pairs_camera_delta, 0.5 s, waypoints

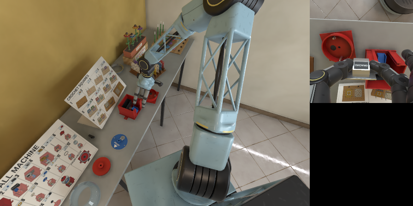R -61 -66 1017, -9 56 83, -42 73 -54, 30, tips 0 -28 175, 30 94 176, 0 25 178, -30 99 175. Base. Camera 919, 0 -60 -80

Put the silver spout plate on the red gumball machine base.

position x=-38 y=+66 z=-28 rotation rx=-0.5 ry=-0.3 rz=-0.4 grip=-15 thumb thumb_x=+0 thumb_y=+11 thumb_z=-3 index index_x=+0 index_y=+0 index_z=+0 middle middle_x=+0 middle_y=-17 middle_z=-5 ring ring_x=+0 ring_y=+0 ring_z=+0 | base forward=+0 left=+0 turn_left=+0.0
